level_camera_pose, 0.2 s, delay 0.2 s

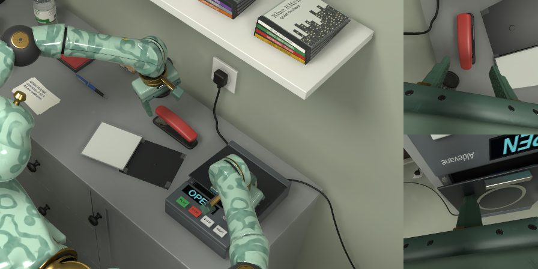R 182 1361 904, 28 90 32, -75 0 66, 0. L -31 1319 1164, 17 98 14, -83 21 -51, 72. Camera 2258, 4 78 63, 100 -5 0
R546840476528590532425500566000 L492830541517598514417521449072

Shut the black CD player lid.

R545844475528591532425500566000 L501840541518597519431526433072
